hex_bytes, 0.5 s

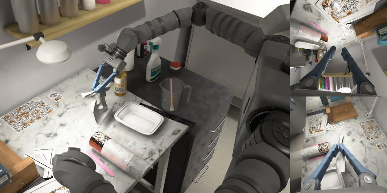R -159 776 938, -51 69 -52, -72 0 70, 1. L -194 760 563, -26 71 66, -96 -24 -12, 22. Camera 1047, 4 65 76, 100 -6 0

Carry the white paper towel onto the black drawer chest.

800800800800800800FFF800800800800800800D26
